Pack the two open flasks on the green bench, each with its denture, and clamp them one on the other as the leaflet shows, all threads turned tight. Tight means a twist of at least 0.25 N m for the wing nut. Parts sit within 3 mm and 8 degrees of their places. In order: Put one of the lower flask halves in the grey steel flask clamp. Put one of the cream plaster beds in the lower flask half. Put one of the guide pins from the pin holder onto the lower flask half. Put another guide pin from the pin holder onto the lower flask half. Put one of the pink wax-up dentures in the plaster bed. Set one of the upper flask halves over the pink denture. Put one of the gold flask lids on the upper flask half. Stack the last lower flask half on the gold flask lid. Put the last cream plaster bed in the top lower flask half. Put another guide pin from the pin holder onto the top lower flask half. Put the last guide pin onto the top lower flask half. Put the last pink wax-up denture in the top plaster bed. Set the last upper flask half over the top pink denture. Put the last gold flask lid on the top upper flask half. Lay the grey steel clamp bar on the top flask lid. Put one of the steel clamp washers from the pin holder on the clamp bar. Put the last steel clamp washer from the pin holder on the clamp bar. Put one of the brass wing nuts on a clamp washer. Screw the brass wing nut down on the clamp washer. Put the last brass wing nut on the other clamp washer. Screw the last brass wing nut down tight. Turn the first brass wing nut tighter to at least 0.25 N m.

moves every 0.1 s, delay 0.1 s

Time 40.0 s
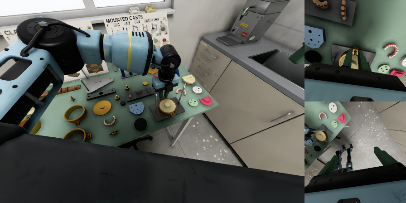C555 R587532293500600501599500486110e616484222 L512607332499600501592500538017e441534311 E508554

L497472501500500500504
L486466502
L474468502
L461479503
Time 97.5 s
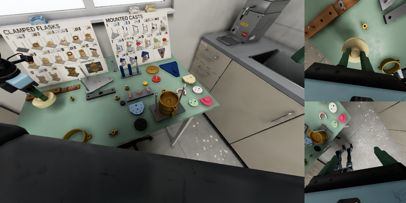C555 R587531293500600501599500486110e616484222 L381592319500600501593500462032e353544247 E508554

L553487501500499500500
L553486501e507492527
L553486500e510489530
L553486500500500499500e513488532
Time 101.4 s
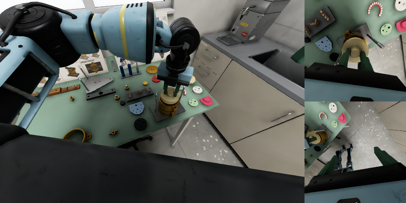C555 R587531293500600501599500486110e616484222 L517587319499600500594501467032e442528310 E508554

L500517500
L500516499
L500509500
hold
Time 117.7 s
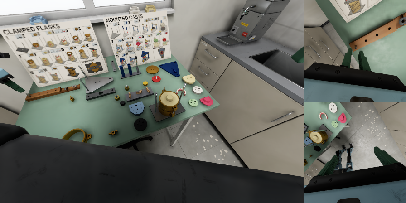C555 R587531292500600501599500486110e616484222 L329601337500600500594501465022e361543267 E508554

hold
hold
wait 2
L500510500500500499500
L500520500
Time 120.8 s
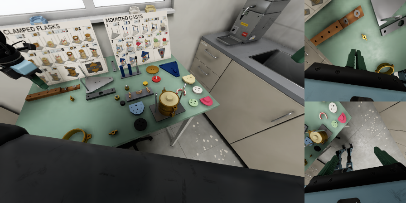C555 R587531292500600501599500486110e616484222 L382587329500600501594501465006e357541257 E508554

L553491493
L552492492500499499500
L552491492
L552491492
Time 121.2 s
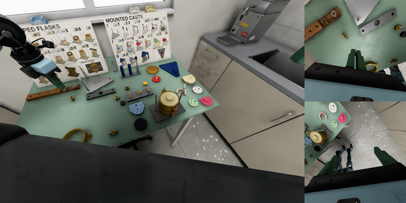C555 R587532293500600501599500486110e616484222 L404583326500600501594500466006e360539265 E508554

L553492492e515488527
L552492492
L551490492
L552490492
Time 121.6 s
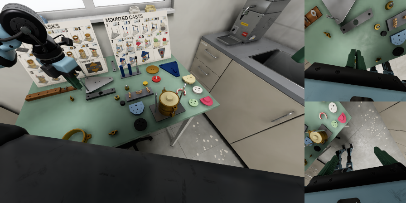C555 R587531292500600501599500486110e616484222 L424579322500600501594501466006e366534274 E508554

L552492492
L552492492e531485530
L552492492e534484529
L552491492e539486528
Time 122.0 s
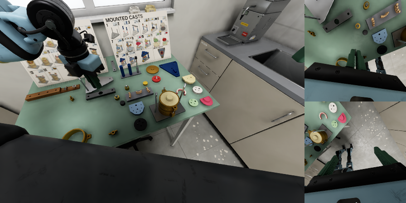C555 R587531293500600501599500486110e616484222 L450575319500600501594501466006e382527290 E508554

L552491492e540488526
L551490492e542487523
L551491492e543487520
L552491492e547488518
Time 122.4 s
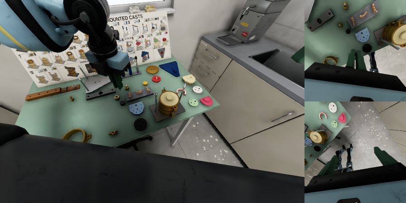C555 R587531292500600501599500486110e616484222 L470571315499600501594501466006e395523299 E508554

L552492492e548489515
L552492492500500500500e549488511
L551495492
L550500492
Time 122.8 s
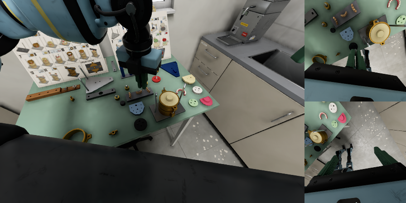C555 R587531292500600501599500486110e616484222 L495567312499600501594501466006e422517306 E508554

L548506492500499499500
L544515493
L538525494
L531533495
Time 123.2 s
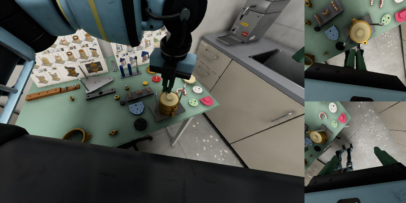C555 R587531292500600501599500486110e616484222 L516571309499600501594501467006e441519308 E508554

L519533497
L508526498
L501516500
L499508500
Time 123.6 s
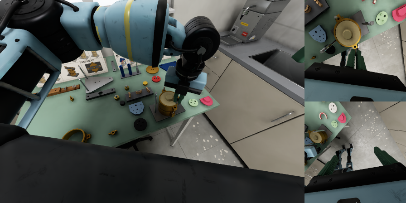C555 R587531292500600501599500486110e616484222 L523583307499600501594501467006e446524308 E508554

L499503500
L500502500
hold
hold
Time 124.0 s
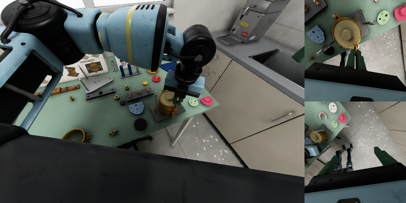C555 R587531292500600501599500486110e616484222 L523586307500600501594501467006e446526309 E508554

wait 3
L499502500
L499504500499501501500
L499507500
L500509500
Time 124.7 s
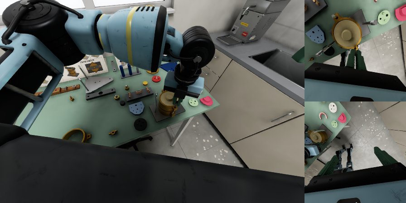C555 R587531292500600501599500486110e616484222 L522587307499600500594501466006e447527309 E508554

L500511500
L500510500
L500506500
hold
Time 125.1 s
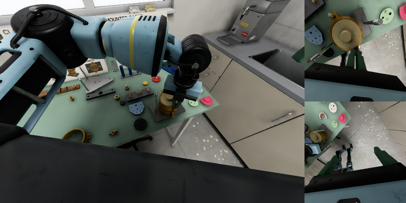C555 R587531292500600501599500486110e616484222 L522591307499600500594501466006e447528309 E508554

hold
L500501500500500500512
hold
hold
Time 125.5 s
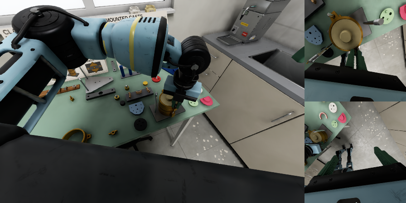C555 R587531292500600501599500486110e616484222 L522591307499600500594501466015e447529309 E508554

hold
L500494500
L500484500
L500478500
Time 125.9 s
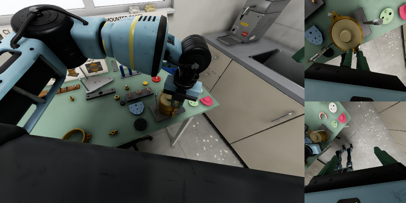C555 R587531292500600501599500486110e616484222 L522588307499600500594501466018e447527309 E508554

L500477500
L500484500
hold
L500499500
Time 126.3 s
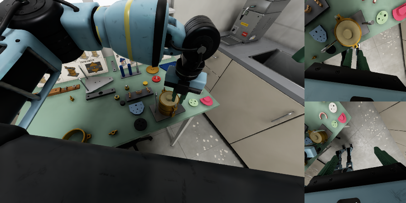C555 R587531292500600501599500486110e616484222 L522582307499600500594501466018e446524308 E508554

hold
hold
B500498500
B499494500
L501500500 B499488500
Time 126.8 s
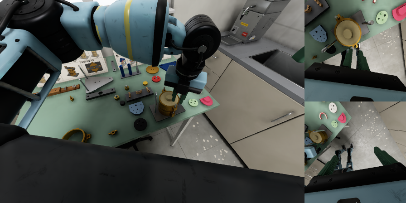C555 R587531292500600501599500486110e616484222 L522581307499600500594501466018e446524308 E508554

B499481501
B498475501
B498470500
B498468500
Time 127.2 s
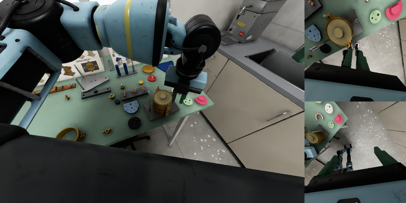C555 R587531292500600501599500486110e616484222 L522581307499600500594501466018e447524308 E508554

B498466501
B497466501
B497468500
B498471500
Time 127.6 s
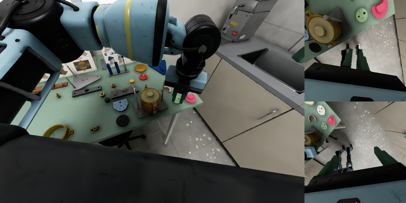C555 R587531292500600501599500486110e616484222 L522581307499600500594501466018e446524308 E508554

B499475501
B499479501
B499485500
B499492500
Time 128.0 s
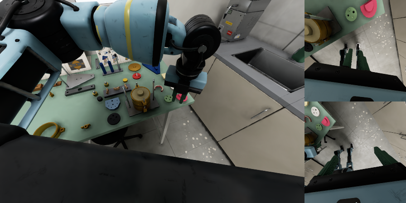C555 R587531292500600501599500486110e616484222 L522581307498600500594502466018e446524308 E508554

hold
hold
hold
hold
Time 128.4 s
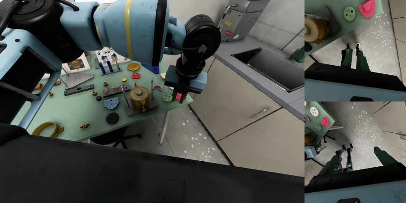C555 R587531292500600501599500486110e617484222 L522581307499600500594501466018e447524308 E508554

hold
hold
hold
hold
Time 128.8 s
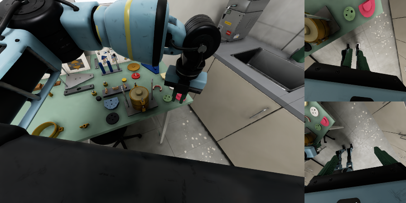C555 R587531292500600501599500486110e616484222 L522581307499600500594501466018e446524308 E508554

hold
L499485503
L497470507500500500540
L493468520500499500540
L489477534500499500540
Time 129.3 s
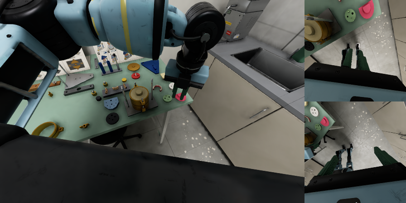C555 R587531292500600501599500486110e616484222 L521573310499600500594501466030e445520307 E508554

L485491545500498500539
L483502550
L482508552501498500500
L483510551501498500500
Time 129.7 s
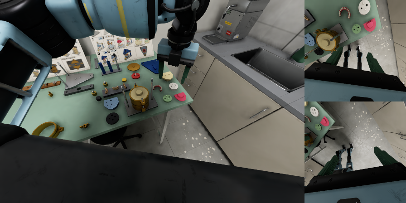C555 R587531292500600501599500486110e616484222 L516570327499600500595501468076e442521308 E508554

L485518544
L488528536500499500500
L491540527501498500500
L494549519
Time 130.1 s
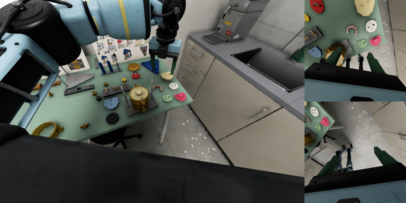C555 R587531292500600501599500486110e616484222 L509577346499600500596501471076e442528310 E508554

L494552516
L495550515
L497541510
L499530505500500499500
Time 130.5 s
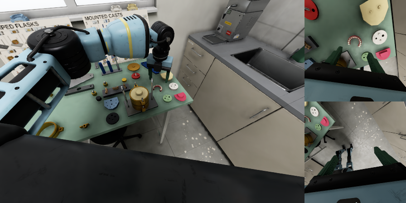C555 R587531292500600501599500486110e616484222 L506599354499600501596501472076e443539311 E508554

L500517502
L500508500
L500502500
hold
